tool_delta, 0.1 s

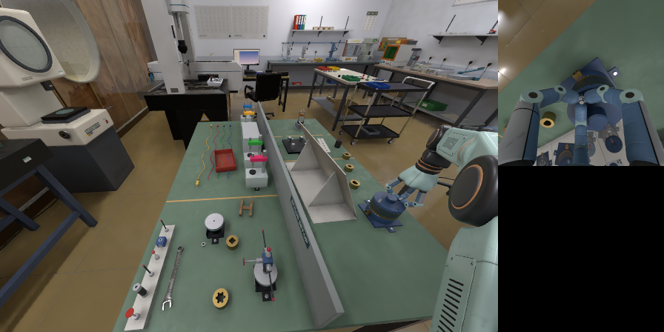R 566 483 412, 0 100 0, -89 0 -46, 10, tips 0 -12 133, 12 7 133, -11 6 133. Base. Camera 571, 0 62 79, 100 0 0

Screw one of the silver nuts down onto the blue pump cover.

R500500500500500500490t500503497i494496496m505497497 B500500500
